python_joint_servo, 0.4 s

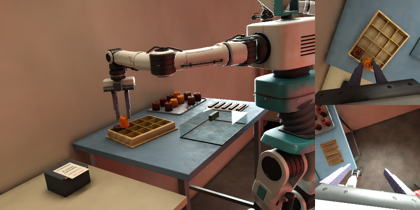R joints 120 54 -101 98 -71 101 -135, 447 -288 256, 0 0 -100, 0 -100 0, 128. L joints 91 85 -89 77 -90 92 -39, 390 612 113, 0 0 -100, -52 -86 0, 36. Torso joints 384. Base. Camera -806 1012 508, 87 -41 -28, -45 -89 -10
right.servo_j([2.090, 0.942, -1.763, 1.716, -1.237, 1.754, -2.365])
right.gripper.move(0.128)
left.servo_j([1.585, 1.486, -1.545, 1.340, -1.579, 1.607, -0.688])
left.gripper.move(0.036)
torso.move(0.384)
base.move(0.000, 0.000, 0.000)

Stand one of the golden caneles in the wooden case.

left.servo_j([1.570, 1.485, -1.552, 1.339, -1.578, 1.586, -0.686])
left.gripper.move(0.035)
